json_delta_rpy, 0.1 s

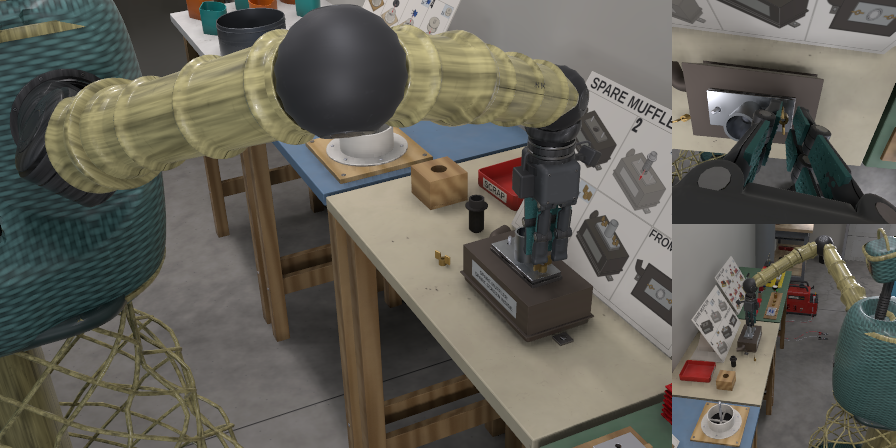R 672 -423 130, 0 0 -100, -17 -98 0, 17. Base. Camera 44 -1318 812, 28 82 -50, 93 -37 -7

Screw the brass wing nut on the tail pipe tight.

{"arm": {"position": {"x": -0.2, "y": -0.4, "z": -5.0}, "rotation": {"roll": 0.0, "pitch": 0.0, "yaw": 0.8}}}
